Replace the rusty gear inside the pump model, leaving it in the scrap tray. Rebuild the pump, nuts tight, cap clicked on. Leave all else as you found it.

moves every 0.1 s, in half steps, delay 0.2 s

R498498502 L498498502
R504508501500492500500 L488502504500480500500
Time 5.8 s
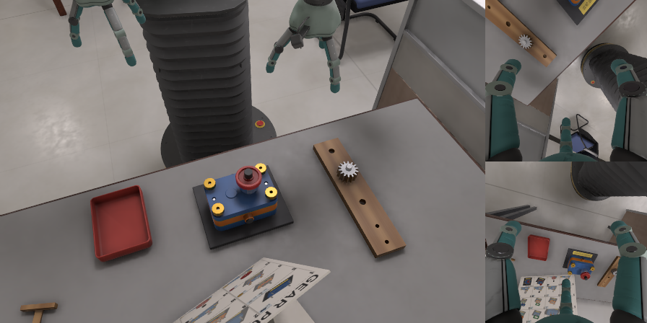C553 R431612413500600500600500502142t500418647i571541647m429541647e366572434 L530629406500600500400500497142t500582647i571459647m429459647e580585454

R514524502500478500500t500501500i499500500m501500500 L475512506500448500500t500499500i499501500m501500500
R530554499500454500500t500509500i492496500m508496500 L459520509500416500500t500491500i492505500m508505500
R546580495500430500500t500512500i490494500m510494500 L449528508500396500500t500488500i490506500m510506500
R557602491500412500500t500511500i491494500m509494500 L443528509500386500500t500489500i490505500m510506500
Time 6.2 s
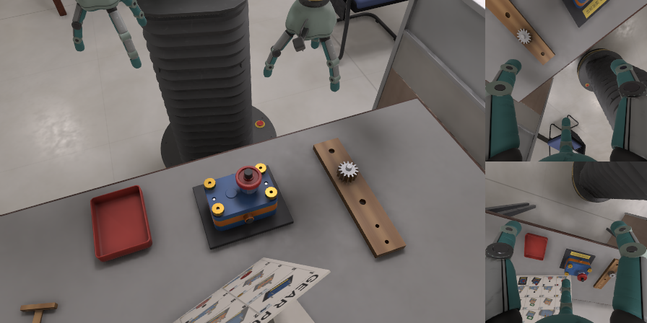C553 R433615413500600500599500511142t500419647i570541647m430541647e367573433 L528630407500600500402500478142t500581647i570460647m430459647e579586453

R563610492500404498500t500508499i491495499m509495499 L443530509500382500500t500492500i490505500m509505500
R560604494500410498500t500506500i491495500m509495500 L443530511500380500500t500494500i490505500m510506500e466556463
R550590496498422498500t500505500i491495500m509495500 L443530511500380500500t500495500i491506500m510506500e459562460
R538568498498440498500t500506500i490494500m510494500 L443530511500382500500t500495500i491506500m510505500
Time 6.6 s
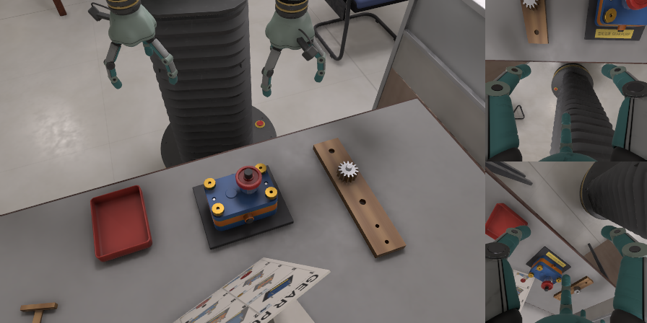C553 R443634411500600501579500562116t500433647i557533647m443533647e374582428 L518636408500600500441500419117t500567647i557467647m443467647e575594447

R528550497498456500500t500507500i490494500m510494500 L443528509500384500500t500493500i490506500m510505500
R516530499500472500500t500508500i490494500m510494500 L445528509500386500500t500492500i490506500m510506500e454542469
Rt500508500i490494500m510494500 L445528511500388500500t500491500i490506500m510506500e457528473
Rt500508500i490494500m510494500 L449526510500394500500t500492500i496502500m504503500e464516478
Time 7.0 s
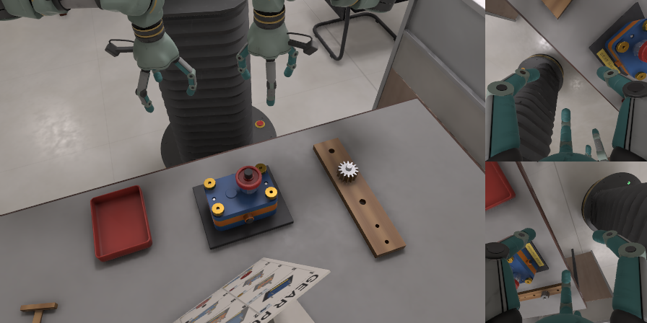C553 R451647410500600500551500586093t500441647i545526647m455526647e381589424 L508642410500600500513500401094t500560647i545474647m455474647e568604441

Rt500508500i490494500m510494500 L453522510500404500500t500492500i496502500m504503500e468506481
Rt500508500i489494500m511494500 L465516508500428500500t500492500i497502500m503502500e480502487
Rt500511500i489494500m511494500 L481508505500460500500t500498499i495503499m505502499e487500492
Rt500512500i489494500m511494500 L492502503500484500500t500484497i477513493m523513493e495498497
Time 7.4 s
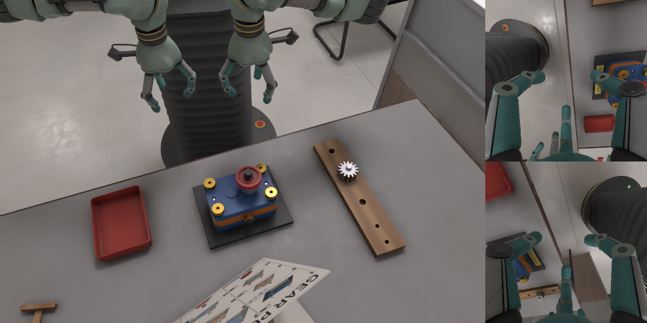C553 R451648410500600500548500588069t500451647i534520647m466520647e382590424 L499647411500600500570500429076t500549647i539478647m462478647e561608437

R500498502t500512500i491494500m509494500 L498498502t500495500i499500500m501500500e498498498
Rt500512500i495497500m505497500 Lt500484497i485508496m514508496e500504500
Rt500512500i497498500m503498500 Lt500503501i511494503m489494503
Rt500503499i494497498m506497498 Lt500504501
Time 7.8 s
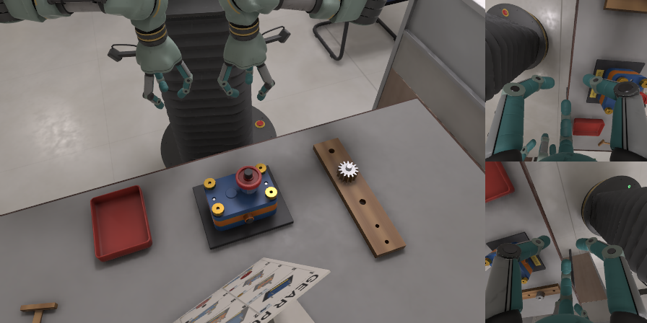C553 R451648410500600501548500588041t500465647i522513647m478513647e382590424 L497648411500600500578500438052t500539646i527484645m473484645e560608436

Rt500515494i479488489m521488489
Rt500504499i498499499m502499499
Rt500514495i487492492m513492492 Lm498499500
R499496504t500497503i511506505m489506505 L499496504
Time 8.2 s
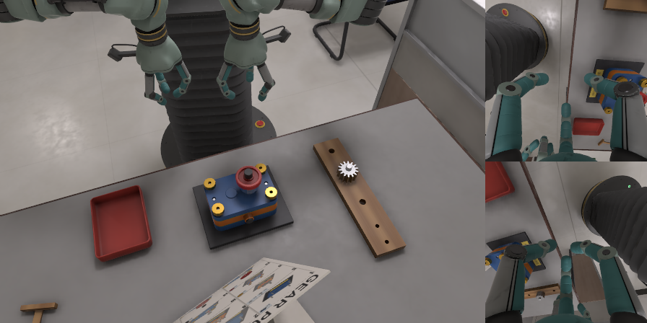C553 R451648410500600500548500588013t500478644i510506642m490506642e382590424 L497648411500600500578500438065t500541647i535480647m465480647e560608436

R499494504t500497503
hold
R498496502 L498496502
hold
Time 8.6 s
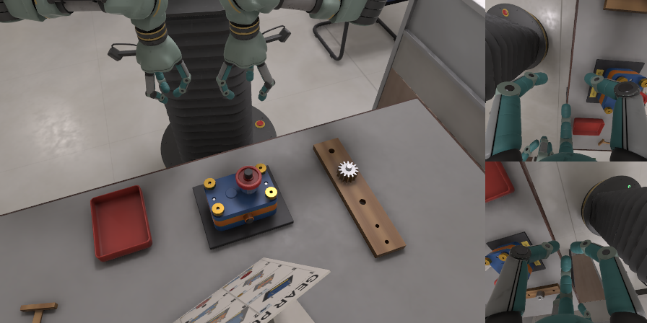C553 R451648411500600500548500588023t500479646i516509645m484509645e382590424 L497648412500600500578500438066t500541647i536480647m464479647e560608436

hold
R498498502
B504500503
B512501509
B521503516
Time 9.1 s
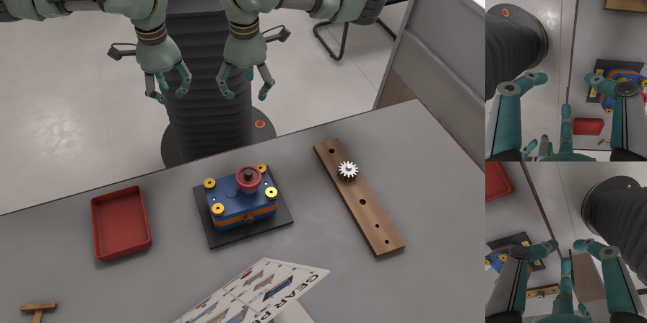C553 R451648411500600500548500588028t500477647i519511646m481511646e382590424 L497648412500600500578500438066t500541647i536480647m464479647e560608436

B530504522
R503502495500500500500 B538504527
B544505532
B547506535
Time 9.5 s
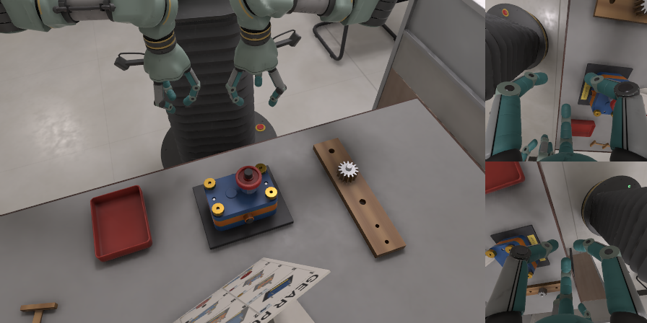C553 R458648401500600500543500590028t500477647i519511646m481511646e388590413 L504647404500600500581500442066t500541647i536480647m464479647e564608432

B549507537
B550507537
B549506536
B545505534
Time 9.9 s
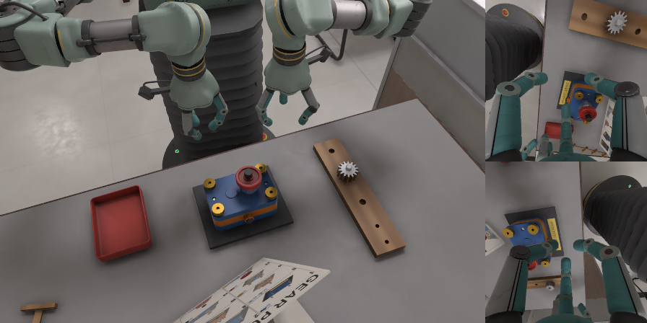C553 R474648381500600500534500594028t500477647i519511646m481511646e402590387 L519648389500600500587500451066t500541647i536480647m464479647e576608424

B540505530
B534504525
B526503519
B517502512
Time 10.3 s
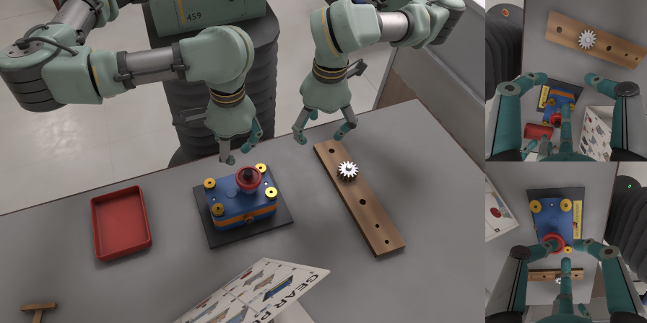C553 R491648364500600500525500597028t500477647i519511646m481511646e419590363 L535648377500600500591500459066t500541647i536480647m464479647e589608417

B507501505
hold
hold
hold
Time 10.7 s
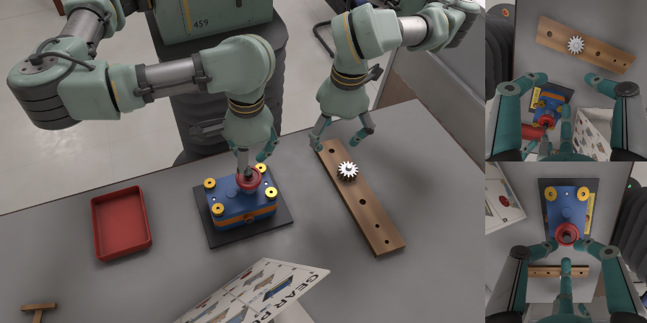C553 R497648360500600500522500598028t500477647i519511646m481511646e426590354 L541648373500600500592500462066t500541647i536480647m464479647e594608414

hold
hold
hold
hold
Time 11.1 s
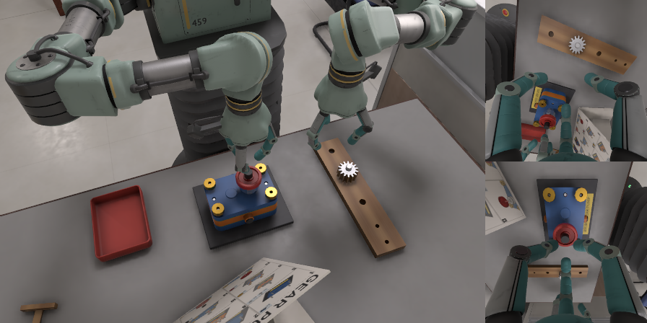C553 R496648360500600500522500598028t500477647i519511646m481511646e426590354 L540648374500600500592500462066t500541647i536480647m464479647e594608414

hold
R496516503
R496536501
R496552501
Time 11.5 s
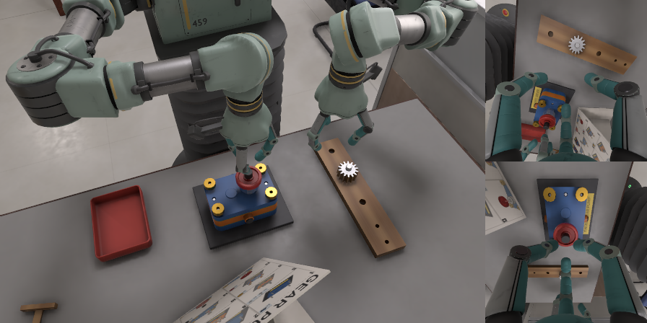C553 R496648360500600500522500598028t500477647i519511646m481511646e426590354 L540648374500600500592500462066t500541647i536480647m464479647e594608414

R496548503
R498538502
R498526502t500505499i497498500m503498500
R498514502t500506499i496498500m504498500
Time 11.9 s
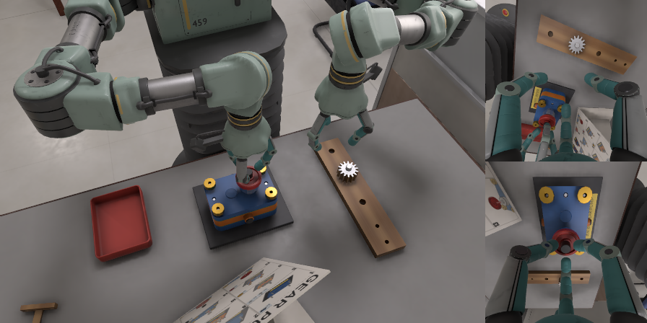C553 R496657360500600500522500598028t500477647i519511646m481511646e426595353 L540648374500600500592500462066t500541647i536480647m464479647e594608414

Rt500505500i496498500m504498500
Rt500504500i496498500m504498500
Rt500504500i496498500m504498500
Rt500505500i496498500m504498500
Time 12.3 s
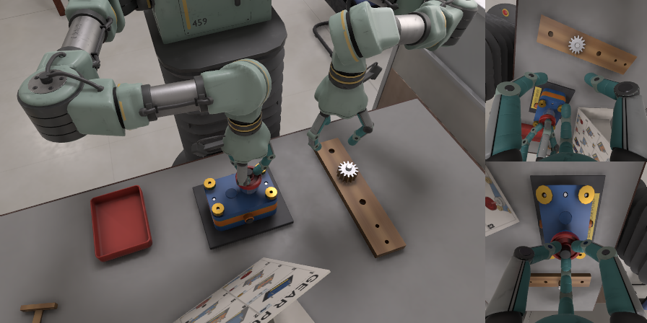C553 R496660360500600500522500598019t500483646i516509646m484509646e426598353 L540648374500600500592500462066t500541647i536480647m464479647e594608414

Rt500499500i496498500m500500499
Rt500501499i499499499m502499499
Rt500511495i488493493m513492493
Rt500520490i479488485m524486485
Rt500519490m522487485
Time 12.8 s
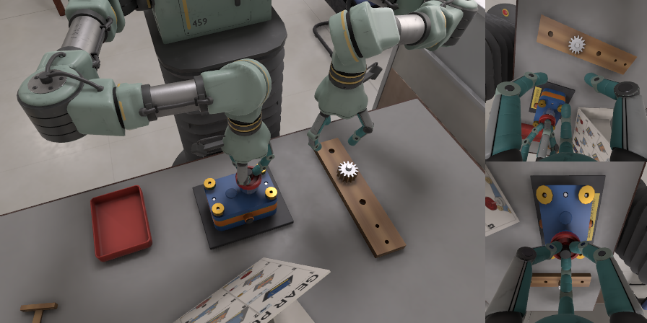C553 R496660360500600500522500598015t500484647i512507647m486508647e426598353 L540648374500600500592500462066t500541647i536480647m464479647e594608414

Rm521487486
Ri480488486m519486486
hold
hold
